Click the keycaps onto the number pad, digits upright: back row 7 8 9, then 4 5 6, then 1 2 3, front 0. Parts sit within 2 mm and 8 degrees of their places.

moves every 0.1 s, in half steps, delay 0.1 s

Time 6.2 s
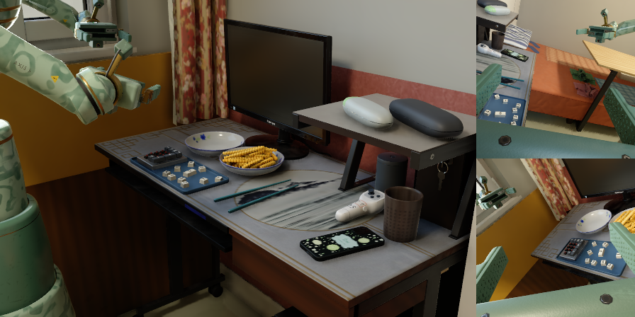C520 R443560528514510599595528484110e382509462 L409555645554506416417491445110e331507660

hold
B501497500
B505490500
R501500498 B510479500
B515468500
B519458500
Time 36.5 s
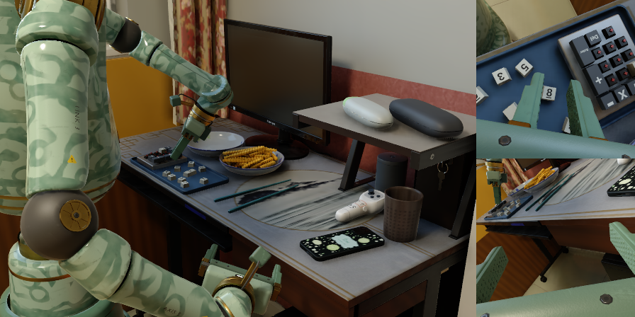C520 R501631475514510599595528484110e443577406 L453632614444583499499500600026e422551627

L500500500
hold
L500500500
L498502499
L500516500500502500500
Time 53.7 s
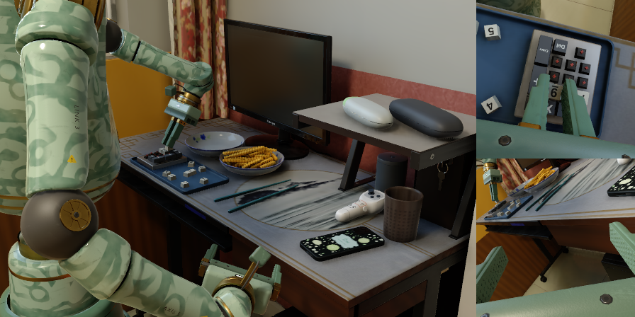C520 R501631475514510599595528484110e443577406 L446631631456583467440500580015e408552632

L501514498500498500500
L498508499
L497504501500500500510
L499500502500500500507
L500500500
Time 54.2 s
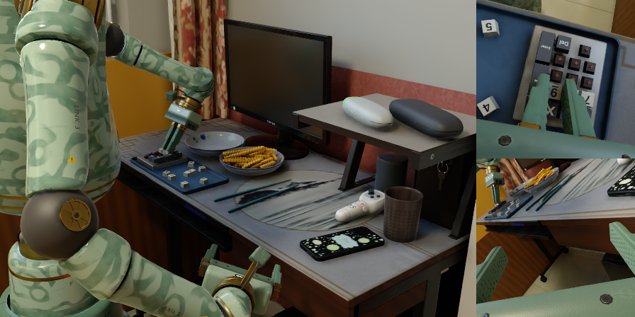C520 R501631475514510599595528484110e443577406 L447634631456583466440500580018e410554630

hold
hold
L500494500
L501492498500500500478
L498494499
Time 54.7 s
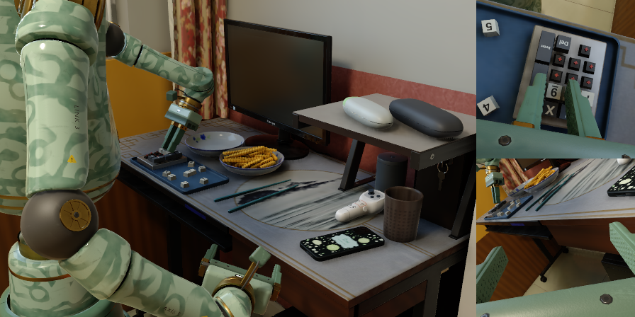C520 R501632475514510599595528484110e443577406 L447633631456583466439500580008e410553630

L498498499
hold
hold
L500504500
L500512500
L498520499
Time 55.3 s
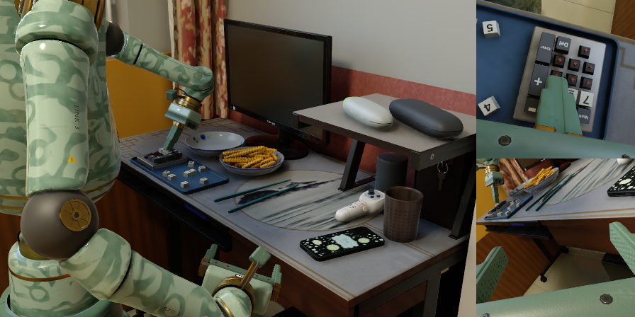C520 R501631475514510599595528484110e443577406 L447633631456583466439500580000e410553631

L498526499
L496530498
L496534498
L496536498
L502504505500500500510
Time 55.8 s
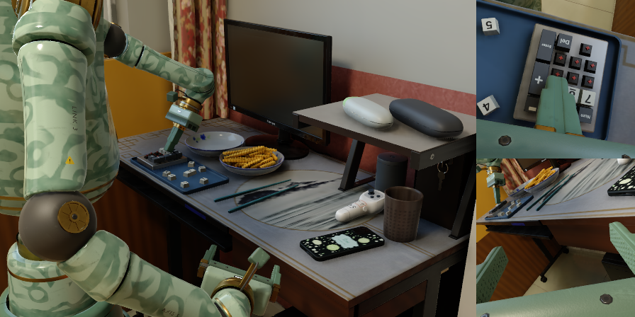C520 R501632474514509599595527484110e443577406 L447634631455583466439500580000e412554629

L502504505500500500505
hold
hold
hold
hold
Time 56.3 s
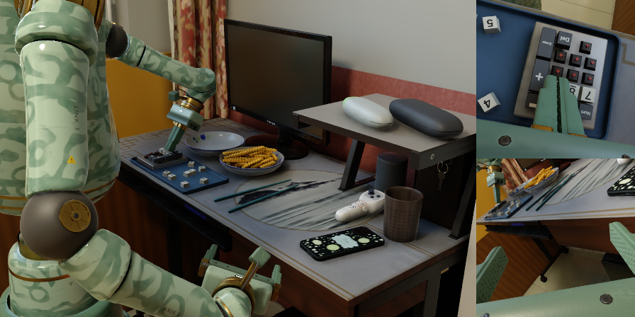C520 R501632475514509599595528484110e443577406 L448634632455582466440500580001e412554629

L497504501
L498502499
L498500499
L498498499500502500500
L497494501500508500500
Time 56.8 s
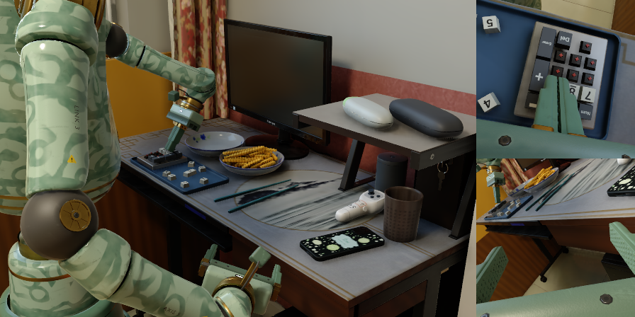C520 R501632475514510599595528484110e443577406 L448634631455582466440500580000e412554629

L499488502499516502526
L502482501499528502500
L503482499499536502500
L505486498499540502500
L506490496498542504500
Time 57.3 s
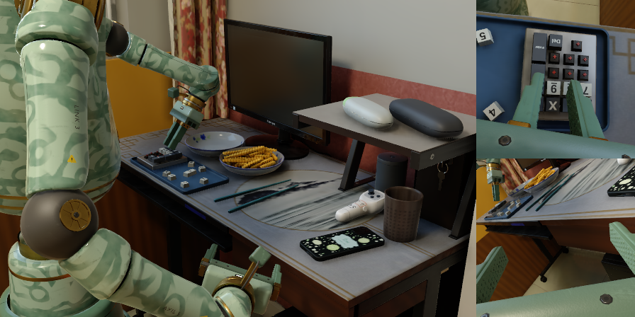C520 R501631475514510599595528484110e443577406 L448631632449582474455500589026e413553630

L509494495498542504500
L511498496499540502500
L509500495499540502500
L509500495500540504500
L511500496500540504500
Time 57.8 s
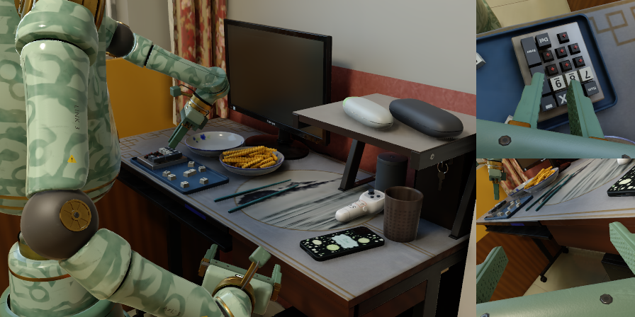C520 R501631475514510599595528484110e443577406 L450630631441581494491500600026e417554628

L511500496501540503500
L511500494501542503500
L511500496501542503500
L511500496501540503500
L511498496501540503500
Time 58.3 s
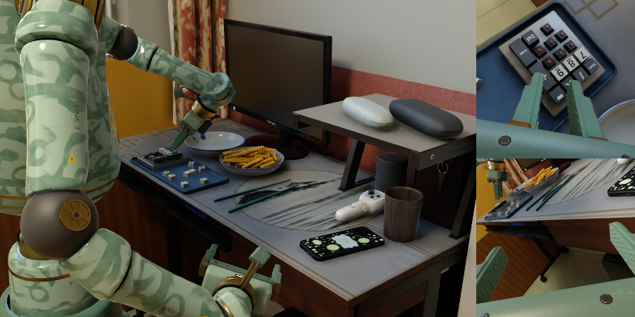C520 R501631475514510599595528484110e443577406 L453630630441579517528500596026e420555625

L511498494501540503500
L511500494501540503500
L511500496501540503500
L511500496501540503500
L511500496502540501500
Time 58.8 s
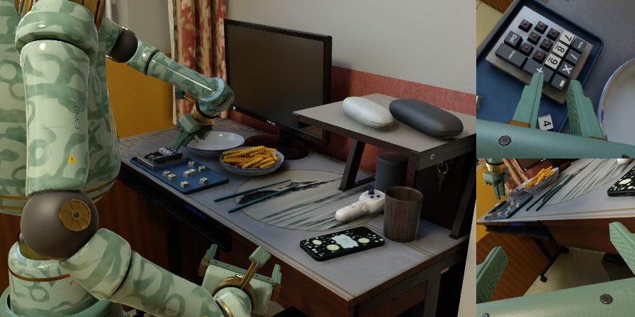C520 R501632475514510599595528484110e443577406 L456630629449577538560500580026e420557624

L511500494502542501500
L511498494502542501500
L511500494504540502500
L511500494504540502500
L513500495502540501500
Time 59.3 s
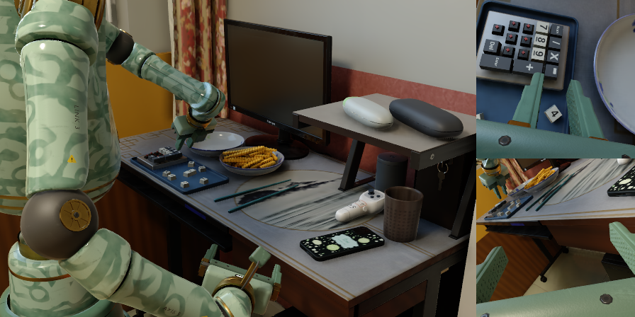C520 R501631475514510599595528484110e443577406 L459630627466576556585500552026e417558625

L513498495502540501500
L511500494502540501500
L511502494504542502500
L513504495504542502500
L511506494502540501500
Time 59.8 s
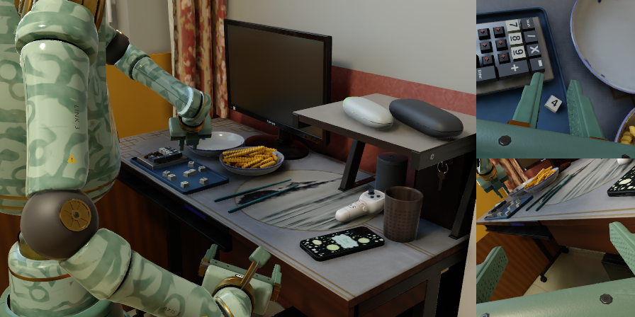C520 R501631475514510599595528484110e443577406 L463630626488574566598500518026e414558626

L511510494503538499500
L508510497503534499500
L504508497502528501500
L501504498500516500500
L501502498
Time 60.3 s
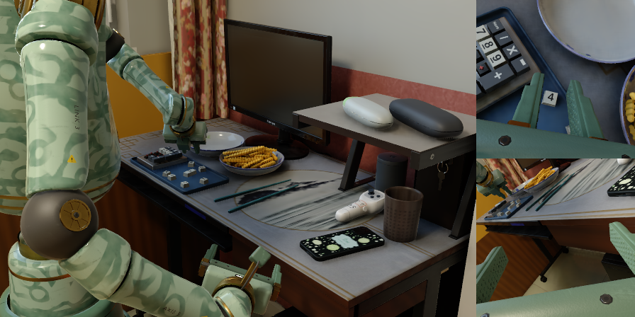C520 R501631475514510599595528484110e443577406 L465632625509573568599501486026e410557628

hold
hold
L498516499
L498532499
L498534499
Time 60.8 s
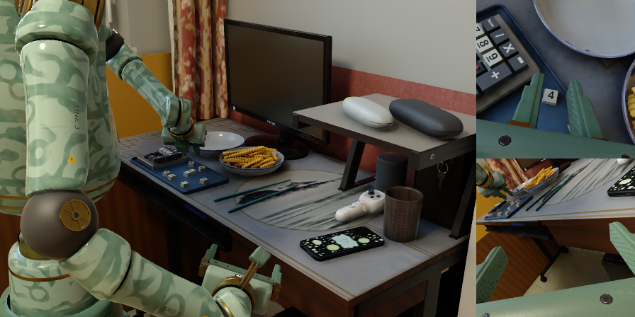C520 R501631475514510599595528484110e443577406 L465635624511573568599500484026e410557628

L500522500498500499500
L500512500
L500506500
hold
L498500499
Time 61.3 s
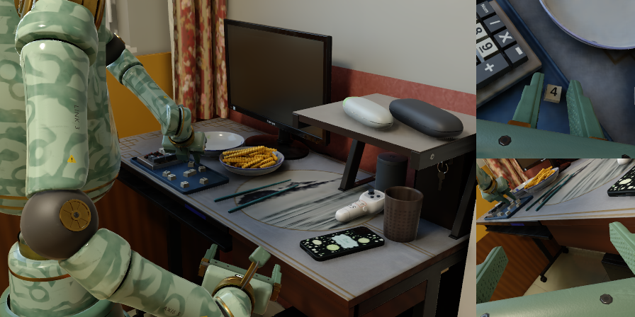C520 R501631475514510599595528484110e443577406 L465639624511573567599500484026e411560626

L498500499500500500474
hold
L500500500
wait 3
L500482500500506500500
L500464500500514500500
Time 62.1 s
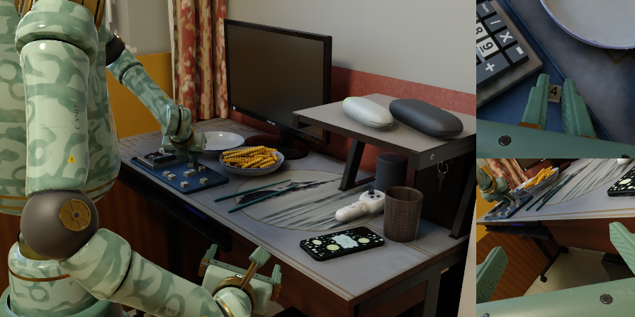C520 R501631475514510599595528484110e443577406 L465639624511573567599500484015e411560626

L493454506500524500500
L481454511500532500500
L466462520500534500500
L457476526500534500500
L449488529500534500500
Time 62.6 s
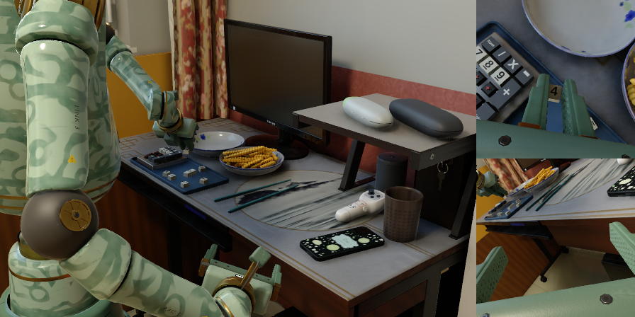C520 R501632475514510599595528484110e443577406 L461629626525573563593500463015e402551634

L444496529500534500500
L442500530500534500500
L443502531500536500500
L447504528500536500500
L453506524500534500500
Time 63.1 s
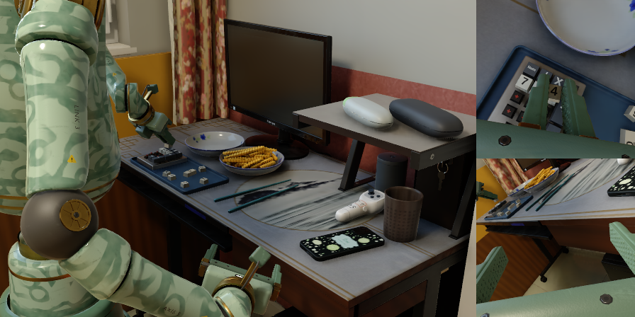C520 R501631475514510599595528484110e443577406 L447628634544573552577500436015e383538639

L466508517500528500500
L480506510500522500500
L492504503500514500500
L497500501
hold
